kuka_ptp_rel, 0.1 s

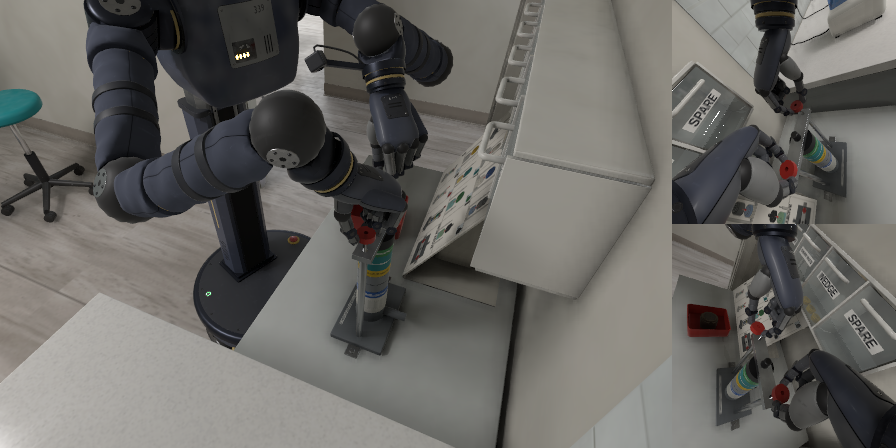R joints 60 28 -31 80 76 -95 -38, 601 -165 273, 0 0 -100, 30 95 0, 10, tips 15 31 124, 15 67 125, 6 45 62, -10 43 56, -22 42 51. L joints 68 12 -60 101 44 -92 44, 537 -51 274, 0 0 -100, -89 46 0, 11, tips 16 -30 124, 15 -67 125, 7 -45 63, -10 -43 56, -22 -42 51. Torso joints 683. Camera 865 -474 661, -53 51 -68, 69 72 0

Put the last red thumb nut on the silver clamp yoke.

R: GRIP(0.0)
L: PTP_REL {A1 0.17, A2 -0.19, A3 0.12, A4 -1.08, A5 0.06, A6 0.51, A7 -0.67}
L: GRIP(0.0)
